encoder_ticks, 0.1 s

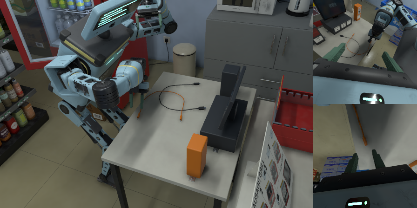R joints 134 28 -99 129 -83 106 -4, 371 -166 70, 8 -42 -90, 98 22 -2, 42. L joints 101 52 -2 141 -66 90 30, 308 178 340, 40 -76 -50, -88 -47 0, 110. Torso joints 358. Base. Camera 953 -1097 979, -35 69 -64, 91 40 -6
3571,2371,921,3513,1102,3252,2003,42,3200,2639,2031,3655,1302,3067,2387,110,358,0,0,2048

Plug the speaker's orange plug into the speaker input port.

3594,2360,894,3513,1103,3229,2002,42,3200,2639,2031,3655,1302,3067,2387,110,357,0,0,2048
